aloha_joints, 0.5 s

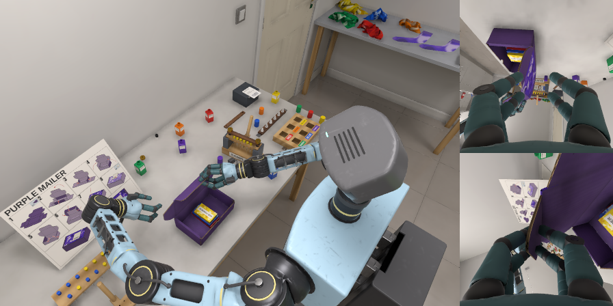R joints 34 46 -66 107 -5 -12 -108, 532 -27 217, 67 69 -26, -37 1 -93, 0, tips 19 -5 131, 19 9 131, -19 4 129, -19 -10 131. L joints 64 31 -62 45 110 -82 -172, 588 178 202, -6 -70 -72, 99 4 -12, 39, tips 19 28 131, 19 -28 131, -19 -28 131, -19 28 131. Torso joints 816. Base. Camera 32 411 1117, 43 -50 -75, -75 -67 2
[1.114, 0.546, -1.081, 0.785, 1.912, -1.431, -2.994, 0.35, 0.019, 0.028, 0.131, 0.019, -0.028, 0.131, -0.019, -0.028, 0.131, -0.019, 0.028, 0.131, 0.587, 0.801, -1.157, 1.866, -0.096, -0.205, -1.882, 0.00, 0.019, -0.005, 0.131, 0.019, 0.009, 0.131, -0.019, 0.004, 0.129, -0.019, -0.010, 0.131, 0.816, 0.000, 0.000, 0.000]

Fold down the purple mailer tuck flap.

[1.117, 0.538, -1.083, 0.771, 1.911, -1.432, -2.999, 0.35, 0.019, 0.028, 0.131, 0.019, -0.028, 0.131, -0.019, -0.028, 0.131, -0.019, 0.028, 0.131, -0.042, 0.101, -0.284, 1.362, -0.683, 0.755, -2.641, 0.00, 0.019, 0.003, 0.127, 0.019, -0.004, 0.125, -0.019, 0.000, 0.127, -0.019, 0.005, 0.124, 0.816, 0.000, 0.000, 0.000]
